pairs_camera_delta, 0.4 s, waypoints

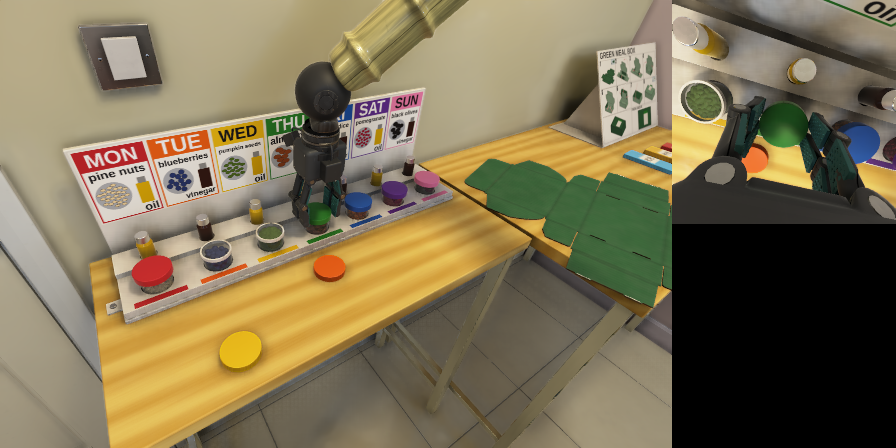R -39 -31 684, -8 75 65, 84 -30 45, 58. Base. Camera 1328, 5 -78 -62

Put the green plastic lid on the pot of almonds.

position x=-1 y=+2 z=+2 rotation rx=-3.2 ry=+1.2 rz=-1.7 grip=+15 | base forward=+0 left=+0 turn_left=+0.0
